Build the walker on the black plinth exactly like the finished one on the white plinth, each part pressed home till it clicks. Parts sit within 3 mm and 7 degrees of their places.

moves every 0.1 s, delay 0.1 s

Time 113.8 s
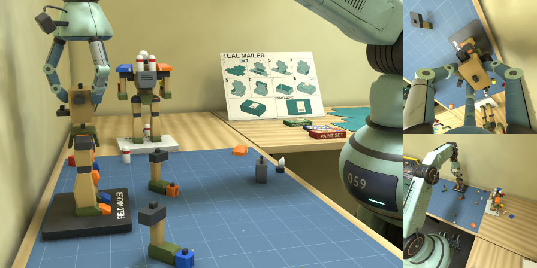C513 R452523421500600502435499576048t500469646i531517647m474515646e534461447

R500506500
R500503500
hold
hold
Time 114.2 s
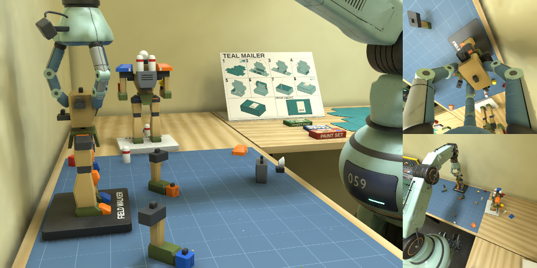C513 R452525421500600502435499576048t500469646i531517647m474515646e534461446

hold
Rt501508498i485491495m510498497
Rt500503499i495497499m503499499
R500499500t500499500i501500500m499501500
R500498500t500497500i503501500m497502500
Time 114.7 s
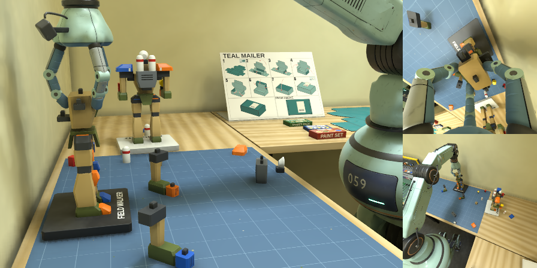C513 R452525421500600502435499576050t500468646i532518647m474515646e534461446

Rt500495500i504502500m495503500
R500499500t500494500m493504500
R500499500i500501499
R500498500
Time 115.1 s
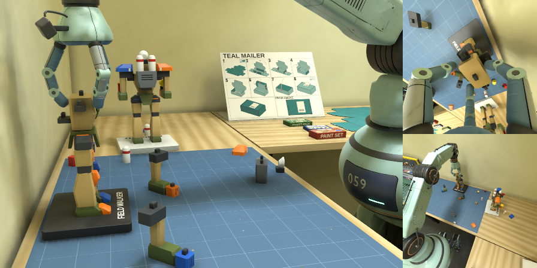C513 R452524421500600502435499576061t500462646i535520647m468519646e534461447

R500493500m499500500
R500488500
R500487500
R500488500
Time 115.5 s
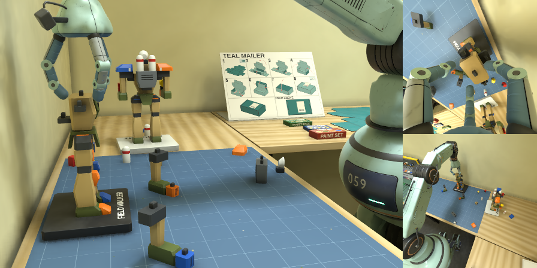C513 R452520421500600501435499576062t500461646i534520646m466519646e534461447

R500493500
hold
R500500500
hold
Rt500505500i496497500m505497500
R500499500t500511500i491494500m510494500
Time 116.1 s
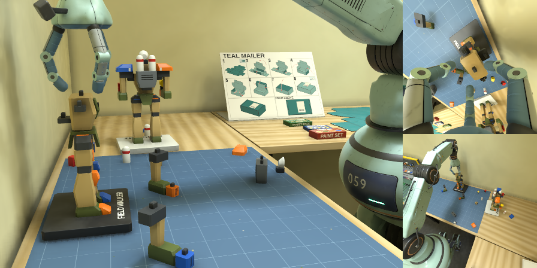C513 R452518421500600502435499576061t500462646i533520646m467519646e534461447

R499499500t500511500i491494500m510494500
Rt500511500i490495500m510494500
R498500500t500511500i490495500m510494500
R498499500t500507500i493496500m503498500
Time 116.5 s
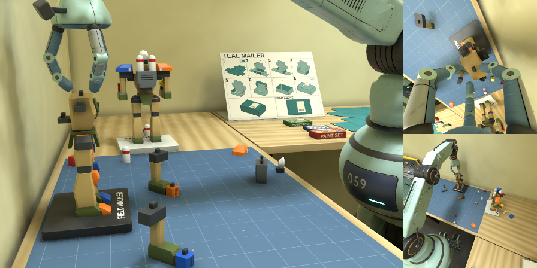C513 R451517421500600502435499576033t500476646i522513646m479512647e533462446

R498500500t500506498i492495497m509495496
R498500500t500503500i497498500m503498500
R497500500t500506497i492495496m509495496
Rt500515493i482490490m518490490
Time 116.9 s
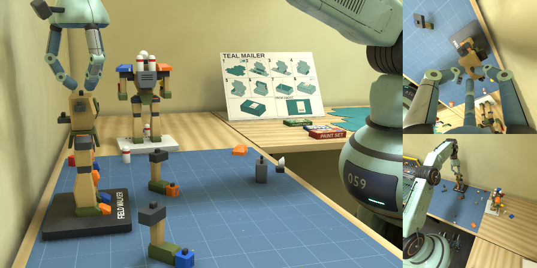C513 R450517421500600502435499576020t500482645i516509645m485509645e532465446

R498500500t500501499i498499499m502499499
R498501500t500507498i491495496m509495496
R499503500t500493504i506504505m494504505
R499502500t500503499i495497498m505497498
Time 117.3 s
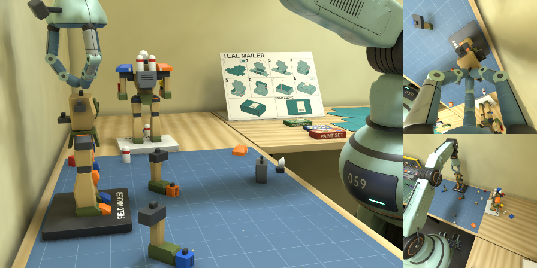C513 R449518421500600502435499576001t500490642i507504641m493504641e531467446

Rt500492504i508505505m491505505
hold
Rt500494503m492505504
hold
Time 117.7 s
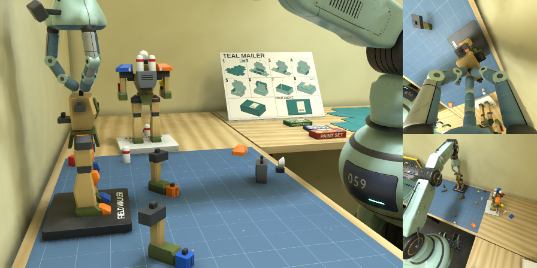C513 R449518421500600502435499576017t500483646i514508646m486508646e531468446

hold
R500502500
R500504500
R500505500
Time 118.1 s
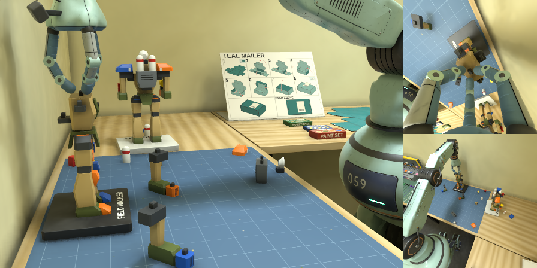C513 R449519421500600502435499576019t500482647i515509647m485509647e531467446

R500506500
R500506500
R500508500i501500500
R499511500
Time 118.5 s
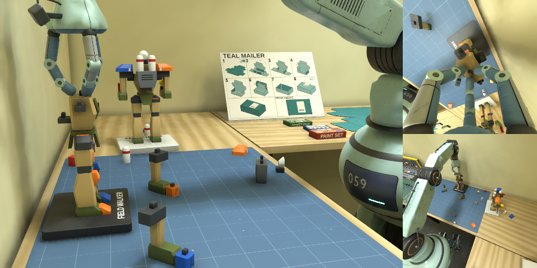C513 R449520421500600501435499576019t500483646i515509646m485509646e532466446

R499513500
R499515500t500499501
R499517500i501500501
R498519500i500499500m501499500
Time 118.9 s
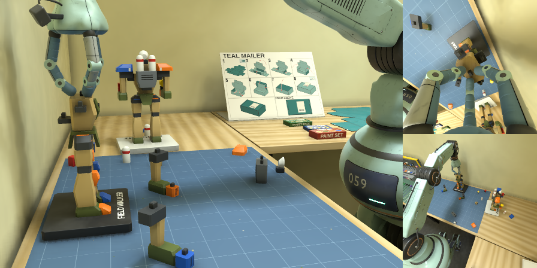C513 R450520421499600501435499576019t500483646i515509646m485509646e532465446

R498521500t500505498i492495497m508495496
R498501500500500499500t500511495i485491492m515491492
Rt500513494i482489490m518489490
Rm513493492
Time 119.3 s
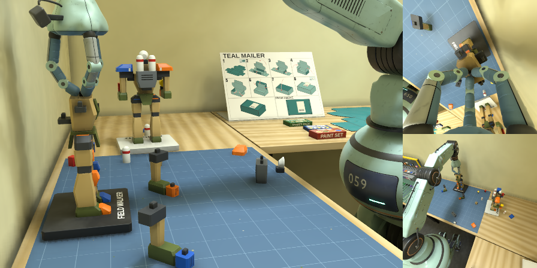C513 R449520421500600500435500576001t500490642i507503642m492503642e532466447

Rt500503499i495498498m507498497
Rt500499502i500501501m501501501
Rt500497502i502502502m499502502
R500502500501500500500t500499500i500501500m500501500
